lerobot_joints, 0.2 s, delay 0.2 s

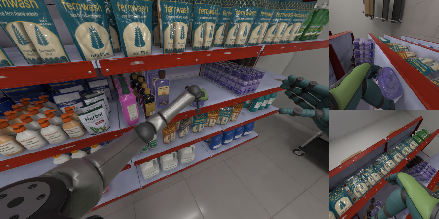R joints 30 21 3 127 69 -50 63, 497 -123 322, 13 99 8, 92 -15 35, 96, tips 15 -12 123, 21 106 124, 4 106 125, -13 107 122, -28 104 102. L joints 62 9 -35 57 20 -55 -39, 825 150 35, 55 45 -71, -64 77 -1, 82, tips 14 1 125, 21 -98 126, 4 -94 125, -13 -93 122, -28 -95 107. Camera 127 40 465, 70 37 -61, 47 -88 0
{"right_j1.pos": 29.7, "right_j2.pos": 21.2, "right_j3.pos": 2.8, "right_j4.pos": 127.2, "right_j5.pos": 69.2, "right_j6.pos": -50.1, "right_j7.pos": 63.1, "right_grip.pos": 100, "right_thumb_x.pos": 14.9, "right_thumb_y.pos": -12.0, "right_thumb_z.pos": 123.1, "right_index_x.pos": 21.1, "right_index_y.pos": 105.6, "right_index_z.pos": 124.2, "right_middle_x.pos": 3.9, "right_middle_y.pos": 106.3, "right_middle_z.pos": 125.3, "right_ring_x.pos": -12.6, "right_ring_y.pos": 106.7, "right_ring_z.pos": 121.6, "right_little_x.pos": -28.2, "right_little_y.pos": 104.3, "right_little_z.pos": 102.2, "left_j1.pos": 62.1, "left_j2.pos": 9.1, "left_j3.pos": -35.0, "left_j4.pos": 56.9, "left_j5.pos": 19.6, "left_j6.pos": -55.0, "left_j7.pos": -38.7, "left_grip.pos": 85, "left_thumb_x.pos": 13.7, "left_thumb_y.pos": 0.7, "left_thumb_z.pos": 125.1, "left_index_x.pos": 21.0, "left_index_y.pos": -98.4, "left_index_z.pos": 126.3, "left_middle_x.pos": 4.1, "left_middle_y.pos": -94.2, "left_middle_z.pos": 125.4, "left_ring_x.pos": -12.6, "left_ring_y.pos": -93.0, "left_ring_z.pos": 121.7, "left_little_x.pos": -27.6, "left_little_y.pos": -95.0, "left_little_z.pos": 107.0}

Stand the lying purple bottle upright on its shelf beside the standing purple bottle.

{"right_j1.pos": 29.7, "right_j2.pos": 21.2, "right_j3.pos": 2.8, "right_j4.pos": 127.3, "right_j5.pos": 69.1, "right_j6.pos": -50.1, "right_j7.pos": 63.2, "right_grip.pos": 100, "right_thumb_x.pos": 14.9, "right_thumb_y.pos": -12.0, "right_thumb_z.pos": 123.1, "right_index_x.pos": 21.1, "right_index_y.pos": 105.6, "right_index_z.pos": 124.3, "right_middle_x.pos": 3.9, "right_middle_y.pos": 106.3, "right_middle_z.pos": 125.3, "right_ring_x.pos": -12.6, "right_ring_y.pos": 106.7, "right_ring_z.pos": 121.6, "right_little_x.pos": -28.2, "right_little_y.pos": 104.3, "right_little_z.pos": 102.2, "left_j1.pos": 56.2, "left_j2.pos": 15.1, "left_j3.pos": -33.8, "left_j4.pos": 71.0, "left_j5.pos": 19.6, "left_j6.pos": -61.1, "left_j7.pos": -36.5, "left_grip.pos": 70, "left_thumb_x.pos": 18.8, "left_thumb_y.pos": -43.2, "left_thumb_z.pos": 122.1, "left_index_x.pos": 20.3, "left_index_y.pos": -74.9, "left_index_z.pos": 129.0, "left_middle_x.pos": 3.7, "left_middle_y.pos": -75.9, "left_middle_z.pos": 123.5, "left_ring_x.pos": -12.6, "left_ring_y.pos": -92.5, "left_ring_z.pos": 121.7, "left_little_x.pos": -27.5, "left_little_y.pos": -94.5, "left_little_z.pos": 107.3}
